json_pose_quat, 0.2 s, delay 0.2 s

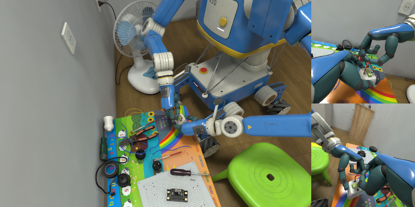R 397 162 297, -21 30 -93, 70 71 7, 0, tips 18 39 107, 19 51 109, 6 45 63. L 387 166 263, 3 -82 -57, -100 -4 0, 26, tips 15 -18 124, 15 -73 125, 6 -45 63. Base. Camera 609 566 950, -20 -60 -77, -90 43 -11
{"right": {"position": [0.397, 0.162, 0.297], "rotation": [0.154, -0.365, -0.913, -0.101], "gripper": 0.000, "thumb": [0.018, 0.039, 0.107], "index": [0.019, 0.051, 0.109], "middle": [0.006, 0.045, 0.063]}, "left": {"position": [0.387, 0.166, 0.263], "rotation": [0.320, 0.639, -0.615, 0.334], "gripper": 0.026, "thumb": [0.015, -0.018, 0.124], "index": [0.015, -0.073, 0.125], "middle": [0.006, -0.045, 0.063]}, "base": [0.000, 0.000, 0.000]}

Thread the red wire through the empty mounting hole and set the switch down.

{"right": {"position": [0.392, 0.165, 0.305], "rotation": [0.097, -0.361, -0.927, -0.040], "thumb": [0.018, 0.045, 0.104], "index": [0.020, 0.046, 0.105]}, "left": {"gripper": 0.011, "thumb": [0.016, -0.030, 0.122], "index": [0.017, -0.062, 0.123]}}
